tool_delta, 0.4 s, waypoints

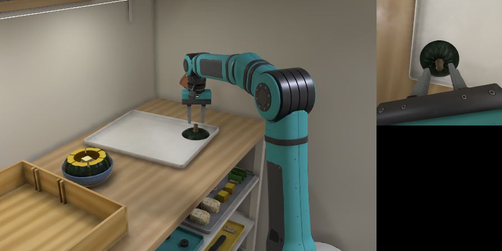R 35 601 1367, 0 100 0, -100 0 -3, 40. Base. Camera 668, 0 42 91, 100 -1 0

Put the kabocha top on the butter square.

R500501528 B500500500
